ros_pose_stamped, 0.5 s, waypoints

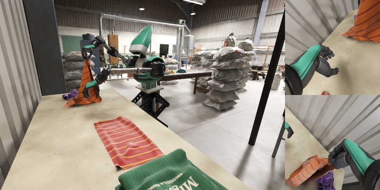R 564 -95 1213, 25 9 -96, 91 32 27, 0, tips 16 35 123, 21 47 125, 4 44 124, -13 47 122, -28 49 110. L 596 227 969, 2 -17 -99, -86 50 -10, 46, tips 15 -16 124, 21 -77 126, 4 -77 125, -13 -77 122, -28 -79 109. Base. Camera 755 1227 1268, -47 -83 -29, -87 49 1
right_pose: {position: {x: 0.5637, y: -0.0946, z: 1.2128}, orientation: {x: 0.571, y: 0.810, z: 0.110, w: 0.077}}
right_gripper: {position: 0.0000}
right_thumb: {thumb_x: 0.0160, thumb_y: 0.0351, thumb_z: 0.1229}
right_index: {index_x: 0.0210, index_y: 0.0469, index_z: 0.1245}
right_middle: {middle_x: 0.0038, middle_y: 0.0437, middle_z: 0.1237}
right_ring: {ring_x: -0.0127, ring_y: 0.0465, ring_z: 0.1218}
right_little: {little_x: -0.0276, little_y: 0.0492, little_z: 0.1095}
left_pose: {position: {x: 0.5960, y: 0.2269, z: 0.9690}, orientation: {x: 0.496, y: -0.864, z: 0.079, w: 0.034}}
left_gripper: {position: 0.0456}
left_thumb: {thumb_x: 0.0152, thumb_y: -0.0163, thumb_z: 0.1243}
left_index: {index_x: 0.0209, index_y: -0.0767, index_z: 0.1256}
left_middle: {middle_x: 0.0038, middle_y: -0.0771, middle_z: 0.1254}
left_ring: {ring_x: -0.0126, ring_y: -0.0774, ring_z: 0.1217}
left_little: {little_x: -0.0280, little_y: -0.0790, little_z: 0.1088}
base: {forward: 0.0000, left: 0.0000, turn_left: 0.000}

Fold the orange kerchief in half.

right_pose: {position: {x: 0.5634, y: -0.0920, z: 1.2384}, orientation: {x: 0.656, y: 0.742, z: 0.104, w: 0.091}}
right_thumb: {thumb_x: 0.0196, thumb_y: 0.0666, thumb_z: 0.1072}
right_index: {index_x: 0.0183, index_y: 0.0270, index_z: 0.1142}
right_middle: {middle_x: 0.0052, middle_y: 0.0355, middle_z: 0.1190}
right_ring: {ring_x: -0.0127, ring_y: 0.0474, ring_z: 0.1218}
right_little: {little_x: -0.0275, little_y: 0.0496, little_z: 0.1095}
left_pose: {position: {x: 0.5682, y: 0.2197, z: 0.9732}, orientation: {x: 0.527, y: -0.839, z: 0.109, w: 0.084}}
left_index: {index_x: 0.0208, index_y: -0.0768, index_z: 0.1248}
left_middle: {middle_x: 0.0037, middle_y: -0.0773, middle_z: 0.1248}
left_ring: {ring_x: -0.0129, ring_y: -0.0773, ring_z: 0.1211}
left_little: {little_x: -0.0279, little_y: -0.0791, little_z: 0.1088}
base: {forward: 0.0000, left: -0.0002, turn_left: 0.000}
